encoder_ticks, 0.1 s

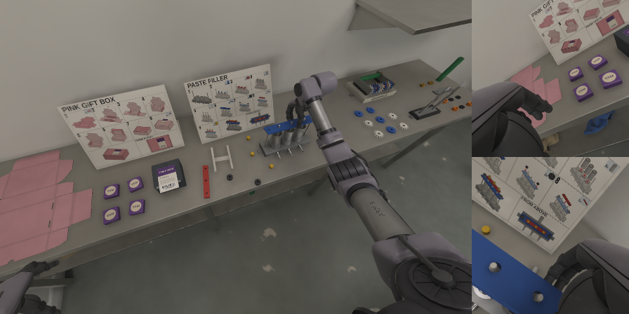R joints 38 38 68 32 -90 1, 545 -574 161, -30 10 -95, 92 -24 -31, 45, tips 15 15 124, 23 75 125, 5 75 125, -12 42 56, -28 39 51. L joints 2 39 134 31 -92 26, 443 359 216, 0 0 -100, -100 0 0, 96, tips 15 12 123, 26 -105 124, 5 -106 125, -16 -106 122, -40 -102 103. Torso joints 526. Base. Head -34 58. Camera 217 -39 775, 44 -30 -85, -56 -83 0
2479,2477,2817,2411,1018,2059,45,15,15,124,23,75,125,5,75,125,-12,42,56,-28,39,51,2075,2495,3578,2405,998,2348,96,15,12,123,26,-105,124,5,-106,125,-16,-106,122,-40,-102,103,526,0,0,2048,1662,2707

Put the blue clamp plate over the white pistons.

2439,2497,2864,2442,1043,2082,31,20,58,110,21,52,119,5,53,117,-12,42,57,-27,39,52,2074,2495,3579,2405,998,2348,96,15,12,123,26,-105,124,5,-106,125,-16,-106,122,-40,-102,103,526,0,0,2048,1662,2707
